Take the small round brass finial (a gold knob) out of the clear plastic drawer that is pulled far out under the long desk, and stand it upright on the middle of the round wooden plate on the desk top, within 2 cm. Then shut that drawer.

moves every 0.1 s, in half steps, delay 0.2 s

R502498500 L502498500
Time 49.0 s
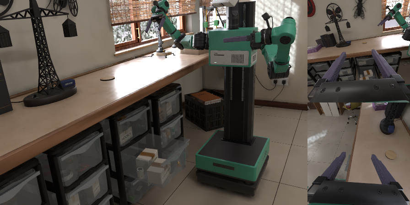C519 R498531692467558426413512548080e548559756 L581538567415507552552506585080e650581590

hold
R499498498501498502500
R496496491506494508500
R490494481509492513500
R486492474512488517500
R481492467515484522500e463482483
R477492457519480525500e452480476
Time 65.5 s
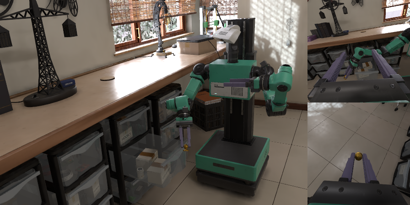C519 R530657552496571429400500506023e540640662 L581584567415507552552506585080e650627590

R500452502e500458500 L499454504e498456500
R501456502e500458500 L499456504e500458500
R501456502e500458500 L500458502e500458500
R500456502e500458500 L501456502e498458500
R500456502e500458500 L501456502e498458500
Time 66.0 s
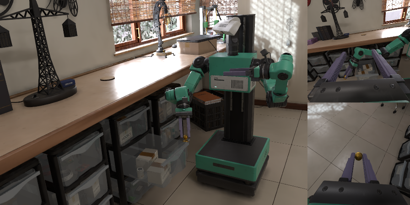C519 R530645552496571429400500506023e540628662 L581572567415507552552506585080e650615590

R500458502e500460500 L500458502e500458500
R501460502e502460500 L500462502e500460500
R500458500e500458500 L501458502e500458500
R500456500e500458500 L501456502e498458500
R500458502e500460500 L501458502e498460500
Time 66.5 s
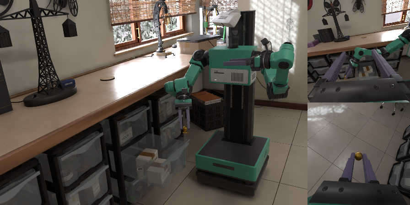C519 R529634552496571429400500505023e540617662 L581561567415507552552506585080e650604590

R501458502e502462500 L500460502e500460500
R501458502e502460500 L500460502e500460500
R501456502e500458500 L501456502e498458500
R500456502e500458500 L501456504e498458500
R500458502e500460500 L499458504e500460500
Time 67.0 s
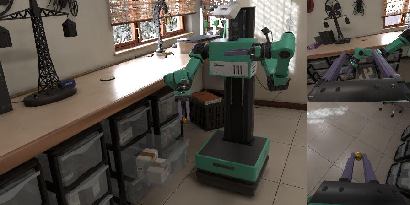C519 R530623552496571429400500506023e540606662 L581550567415507552552506585080e650593590

R500460502e500460500 L500462502e500460500
R500458502e500460500 L501458502e498458500
R501458502e500460500 L501458502e498458500
R501458502e502460500 L499460504e500460500
R500456502e500458498 L500458502e500458500
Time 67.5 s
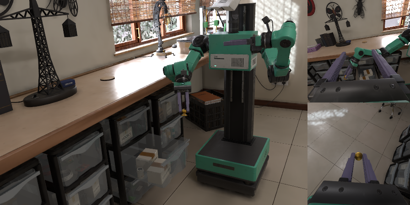C519 R529612552496571429400500506023e539595662 L582539567415507552552506585080e650582590

R500458502e500458498 L501458502e498458500
R501456502e500458498 L501456502e498458500
R501458502e500460500 L499458504e498458500
R500456502e500460498 L499458504e500458500
R500458502e500460498 L501460502e500460500
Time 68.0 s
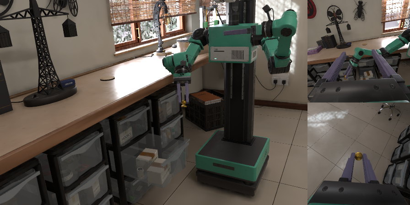C519 R530599552496571429400500505023e539584662 L581527567415507552552506585080e650571590

R501460502e500460500 L501462502e498460500
R501460502e500460500 L501460502e498460500
R500460502e500460498 L499458504e498460500
R500462502e502462499 L499462504e500462500
R501468502e504464501 L501470502e501466502
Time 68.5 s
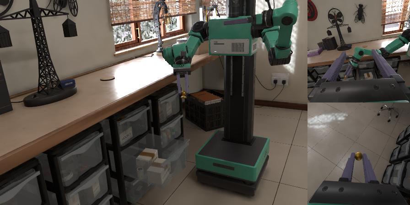C519 R529590552496571429400500506023e539574662 L582517567415507552552506585080e650561590

R501476502e503470503 L501478502e501474504
R501486502e502482500 L501486502
R500494502
hold
hold
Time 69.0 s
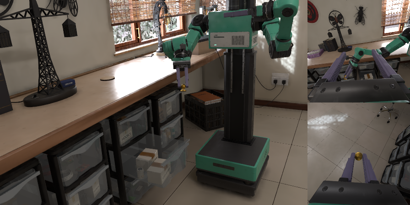C519 R530584552496571430400500505023e540568662 L582512567415507552552506585080e650555591

hold
R496494507
R478496530500508500500e478500521
R456498555501518496500e465504541
R436498575503524495500
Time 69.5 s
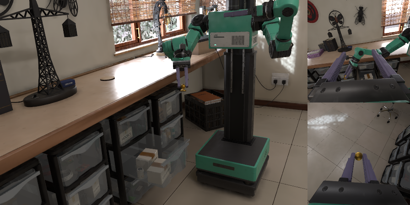C519 R529584553496571430400500506023e538568665 L582512567415507552552506585080e650555591

R427498587506526493500
R424498593506528493500
R423498595506528493500e478508556
R423498595508530494500e483504553
R421498594507530496500e483500553
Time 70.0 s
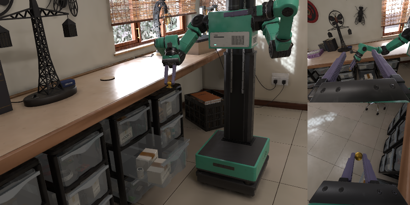C519 R511584574483573434404504529023e530571681 L581511567415507552552506585080e650555591

R422498592505530495500
R423500595506530493500
R423498595506530493500
R423498595508530494500e491492545
R423498595507530496500e492492539
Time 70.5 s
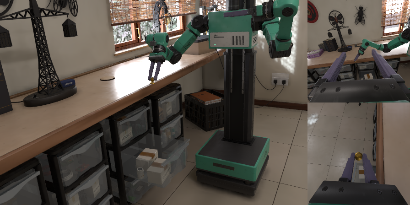C519 R488584602470578445417508556023e526570696 L581511567415507552552506585080e650555591

R425498597507530496500e492488539
R425498597506530493500e493486537
R425500597506530493500e492484531 L501498502
R425500597505530495500e491484527
R425498595507530496500e490482522
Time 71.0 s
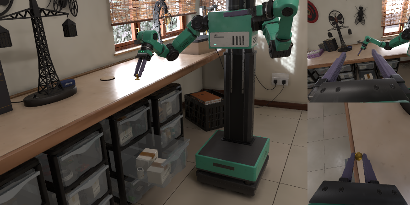C519 R470584624462582457434509574023e524567707 L581511567415507552552506585080e650555591

R425498595507530496500e489480518
R427498597506530493500e488480516
R427498597505530495500e486478513
R427496595505530495500e485474509
R427496595505530495500
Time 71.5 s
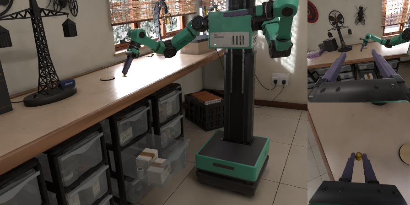C519 R447584652457587474459507591023e522562713 L581511567415507552552506585080e650555590

R429498596507530496500e477454511
R429496596507530496500e474448506
R430498594505530495500e474446498
R435506587505528495500e478446490
R447516575507528498500e480452483
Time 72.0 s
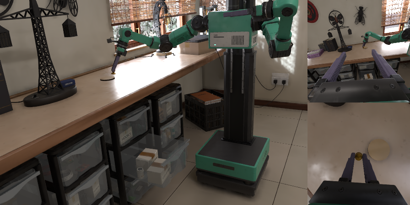C519 R430584674458590488482504598023e516550714 L581511567415507552552506585080e650555591

R467528550504524499500e487470485
R488532522502516499500e493488486
R498520508502508500500
hold
hold
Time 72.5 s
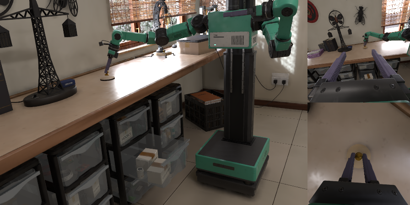C519 R420591687460592500502501600023e513543711 L581511567415507552552506585080e650555591

R504498501
hold
R506502499502500499500
R506506499
R506508499
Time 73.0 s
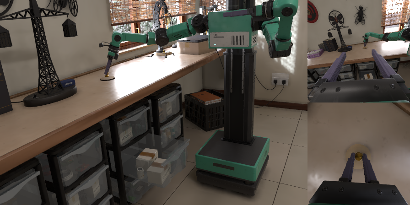C519 R420592688460591501503500600023e513543711 L581511567415507552552506585080e650555591

R506506499
R506506499
R504506501
R504508501
R504514501
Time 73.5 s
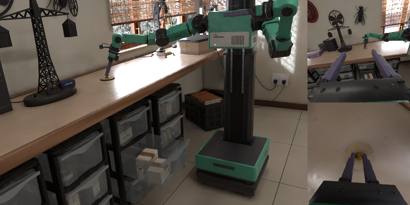C519 R420594687459591501503500600023e513544711 L581511567415507552552506585080e650555591

R502498500
hold
hold
R504498501
hold
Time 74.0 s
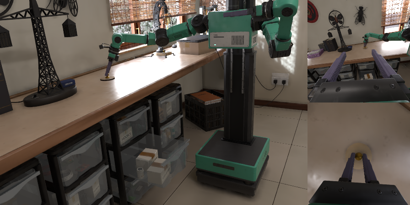C519 R420594687460592501503500600023e513544711 L581512567415507552552506585080e650555591

hold
R504498501500500500527
hold
hold
hold
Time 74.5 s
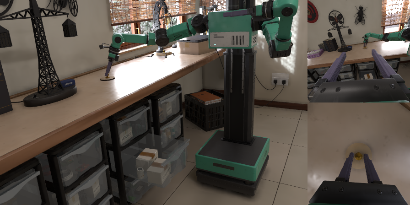C519 R420594687460592501503500600050e513544711 L581511567415507552552506585080e650555591

R504490501
R508466502
R515440496
R530426478500500502500
R546430454501502506500
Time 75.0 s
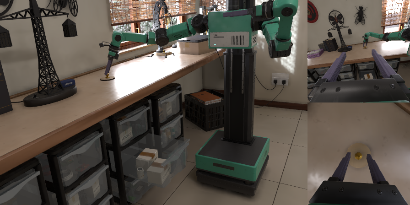C519 R421587687460591501503500600050e513542713 L581511567415507552552506585080e650555591

R564458425502502509500
R573484405502504511500e506524499
R577498397500504510500e504530484
R577498395500504510500e500524473
R577496395500504510500e494512464
